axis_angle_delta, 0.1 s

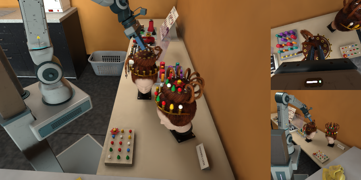R 451 -246 316, 25 -44 -87, -87 -48 0, 11. Base. Camera -176 -779 674, 57 55 -61, 68 -74 -2

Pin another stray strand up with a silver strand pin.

position: 2.4 0.3 0.0; rotation: -0.23 0.66 -0.71 0.2; gripper: 0.0
base: 0.0 0.0 0.0
